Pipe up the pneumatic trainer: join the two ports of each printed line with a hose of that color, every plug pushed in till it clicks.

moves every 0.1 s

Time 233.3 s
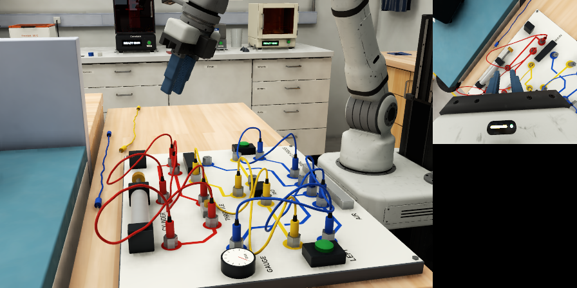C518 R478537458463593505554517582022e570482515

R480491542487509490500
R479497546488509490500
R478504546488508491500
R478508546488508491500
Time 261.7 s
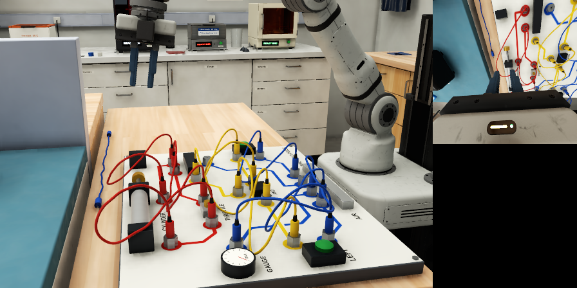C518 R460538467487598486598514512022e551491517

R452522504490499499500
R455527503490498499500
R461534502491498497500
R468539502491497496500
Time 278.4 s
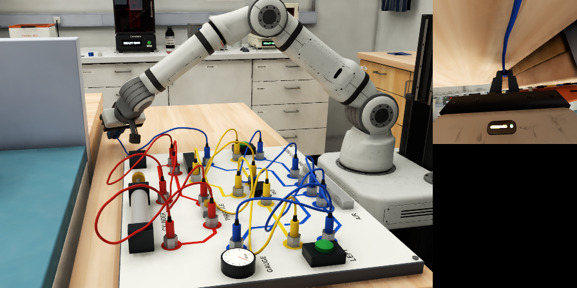C518 R424588557455565561418495444012e531505534

R529468481491511507500
R534469477489514508500
R537471475487515509500
R539473474487516509500
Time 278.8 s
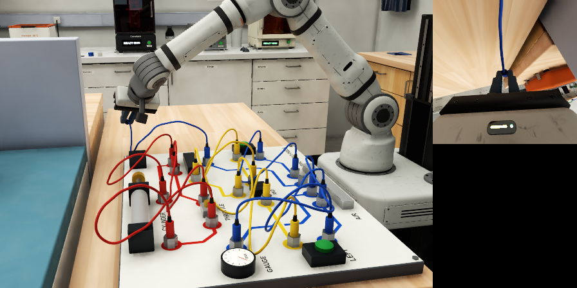C518 R438575548458569558410477462012e543493532

R540473473487516509500
R540474473487515509500
R540474473487515509500
R540474473487515509500
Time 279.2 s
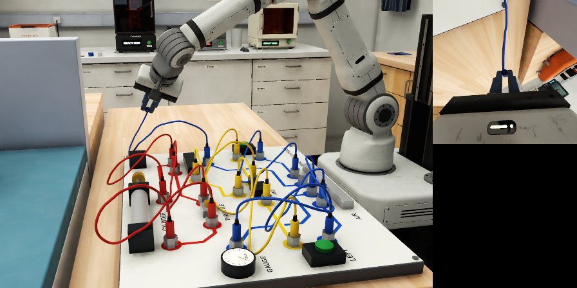C518 R455564536460574554409459489012e559483531

R539475472487516509500
R539475472487516508500
R539474472487515508500
R539474473487515509500
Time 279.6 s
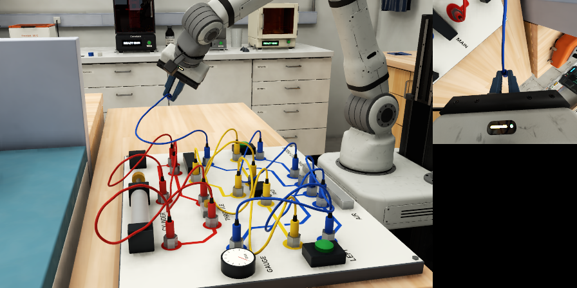C518 R472553524461579548416448517012e574476532

R540474473487515509500
R540474472487515509500
R539474472487516509500
R539475472487516509500
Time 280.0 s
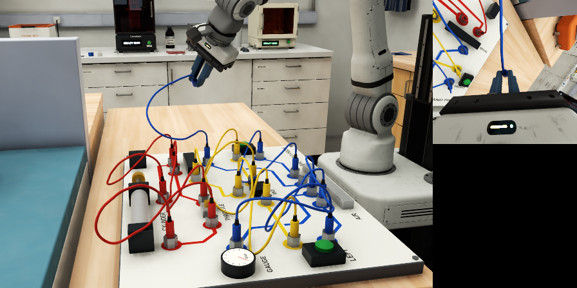C518 R489542512460582541431443545012e589471536

R539476471487515509500
R540477471487515509500
R541479471486515509500
R541483470486516509500
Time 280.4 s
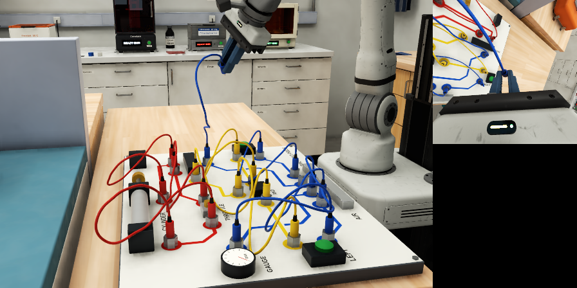C518 R504533502457583535449446567012e600470541

R542488470487516509500
R542495469487516509500
R543501469486516510500
R542509469486516510500
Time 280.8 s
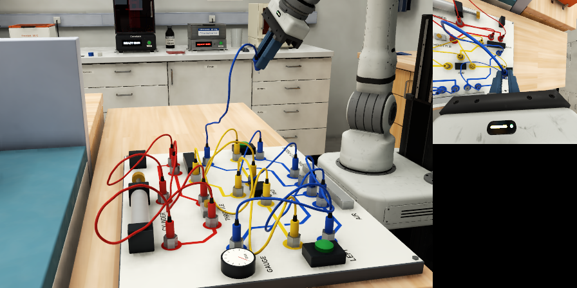C518 R525530487452583529478457588012e606469546

R540516470486516509500
R536524473486516509500
R533531476486516510500
R527538480487515509500
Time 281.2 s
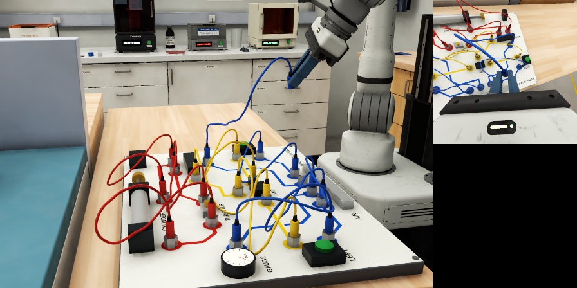C518 R541539476446581524505475597012e606469545

R522544484488514508500
R515548489489512507500
R510549493490510506500
R505547496492508505500
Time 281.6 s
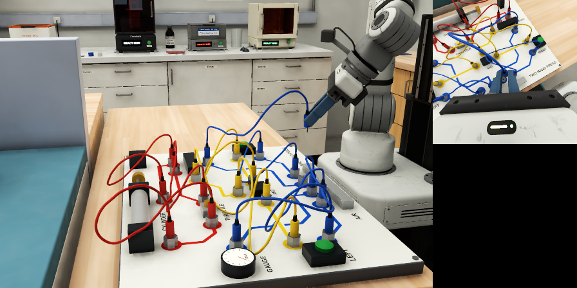C518 R548559471441578522525492596012e604470537

R501544498494506504500
R498536500496504502500
R497528502498503501500
R498518502
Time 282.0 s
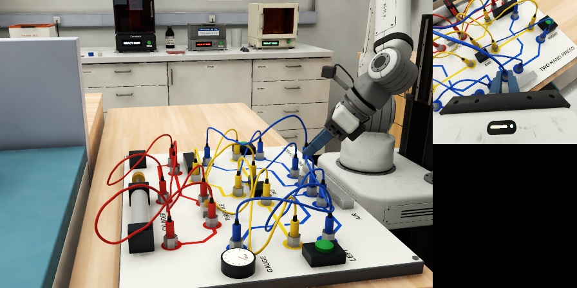C518 R547575471440577521532499595012e601471527

R498510501
hold
hold
hold
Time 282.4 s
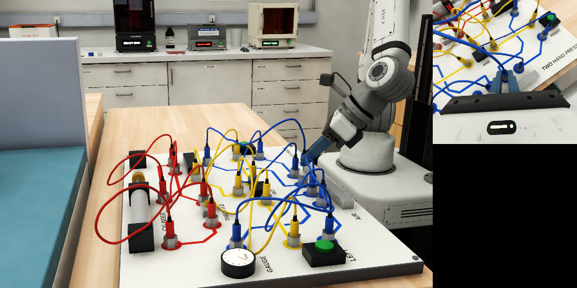C518 R547578471440577521532499595012e601472526

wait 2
R500503500
R501506499
R500507499
R500506500
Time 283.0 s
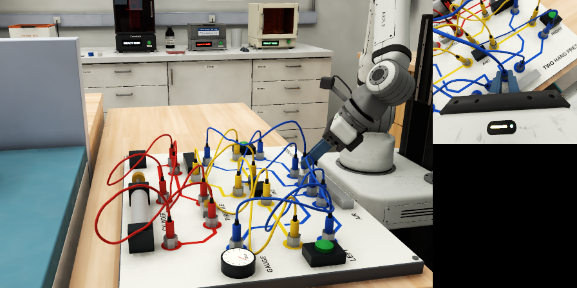C518 R547580471440577521532499595012e600472524

R500506501
R500506500
R500505499
R500503500499500500500
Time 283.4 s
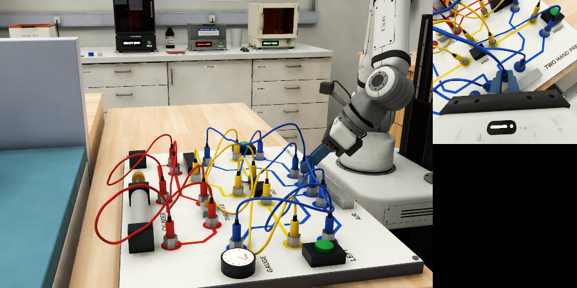C518 R547582471439577521532499595012e600472522

R500503500
hold
hold
R500506500
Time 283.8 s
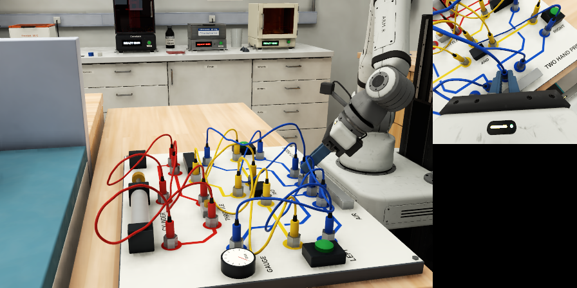C518 R547582471439576521532500595012e600472522

R500510500
R500513500
R500514500
R500515500
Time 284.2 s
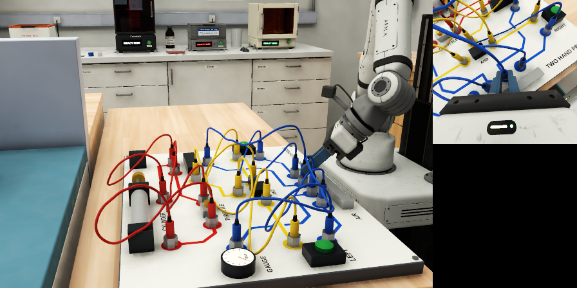C518 R547584471437575521532501595012e600473520

R500515500
R499515500
R499513500
R499509500
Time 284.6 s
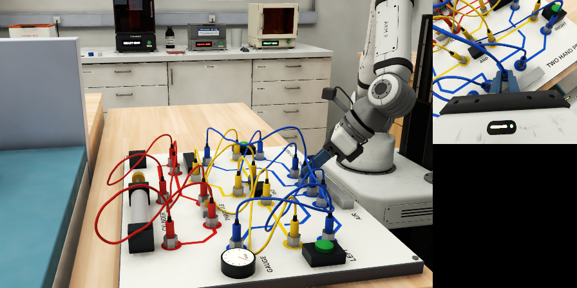C518 R547585471438575521532501595012e599473519

R499505500
R499501500
R499499500
R499498500
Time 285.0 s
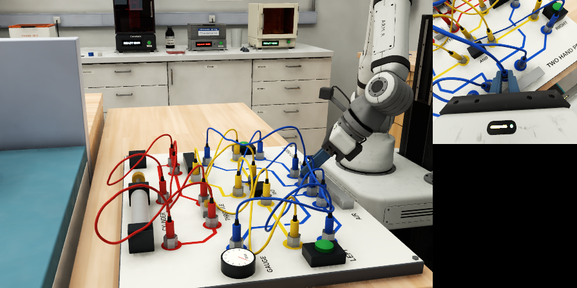C518 R547585471440577521532500595012e599473521

hold
hold
R500499500500500501510
R500500500
hold
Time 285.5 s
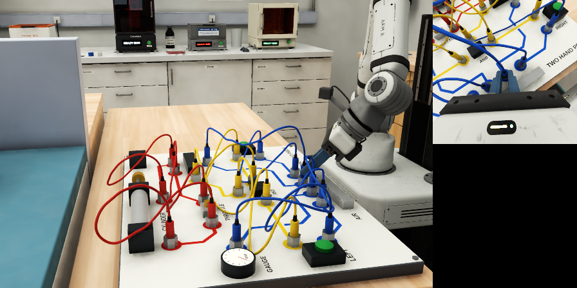C518 R547585471440577520532500595016e599473521

hold
R502498500
R505494499
R511487497
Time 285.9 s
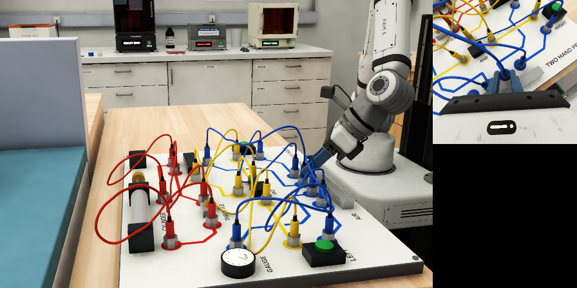C518 R548584471439577520532500595022e600473522

R515480495
R516472494
R515465494
R513459495
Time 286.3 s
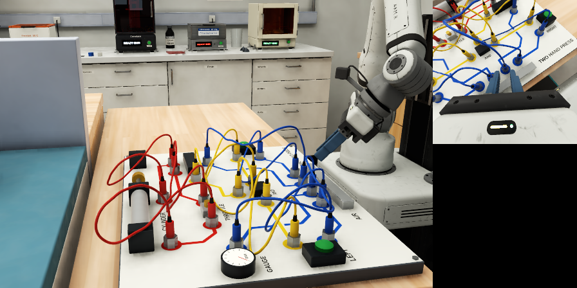C518 R554572468439577520532500595022e603471529

R510456496501500500540
R507455498501500500540
R506456498500500500540
R505460498500500500540
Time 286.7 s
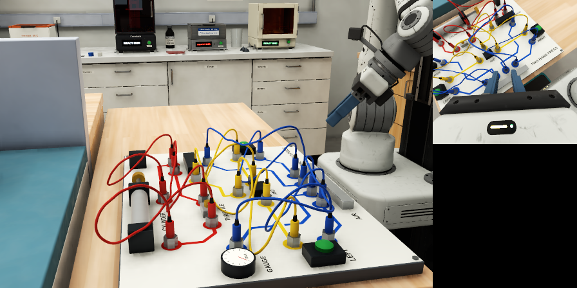C518 R558555467440577521532500595027e605470539

R504465498500501500538
R502473499
R502480499
R501488500
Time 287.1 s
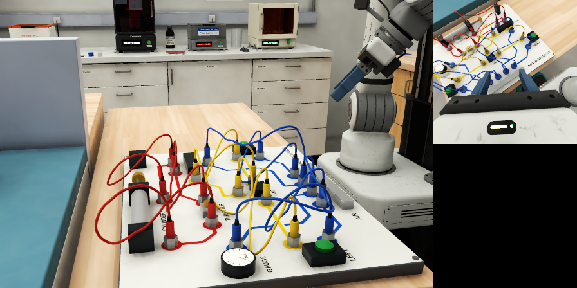C518 R560541467440577521533500594068e606469542

R501494500
R500498500
hold
hold
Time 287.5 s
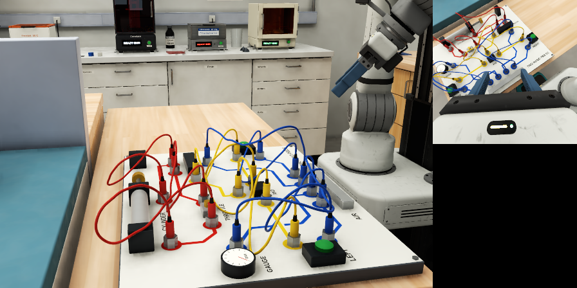C518 R560539467440577521533500594070e606469543

R500500500
hold
hold
hold
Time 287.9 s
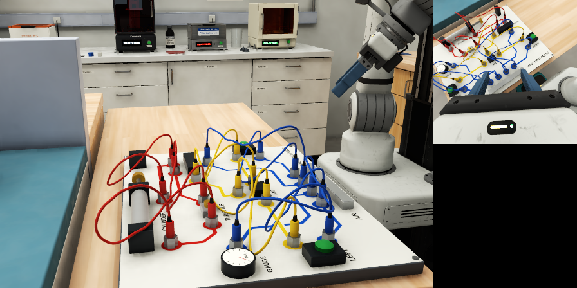C518 R560539467440577521533500594070e606469543

hold
hold
hold
